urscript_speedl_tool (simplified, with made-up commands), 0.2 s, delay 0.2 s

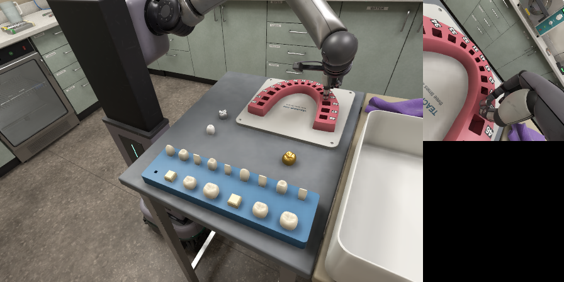R 282 424 621, 0 100 0, 48 0 88, 4, tips 12 27 104, 13 51 105, 6 37 62, -8 34 55. Base. Camera 477, -9 67 74, 99 13 0

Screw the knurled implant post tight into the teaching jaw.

speedl(in_tool([-0.001, 0.000, 0.004, 0.00, 0.00, 0.35]), a=5)
rq_move(255)
set_thumb([0.009, 0.053, -0.028])
set_index([0.015, -0.082, -0.029])
set_middle([0.000, 0.000, -0.015])
set_ring([0.000, 0.000, -0.016])
set_base([0.000, 0.000, 0.00])
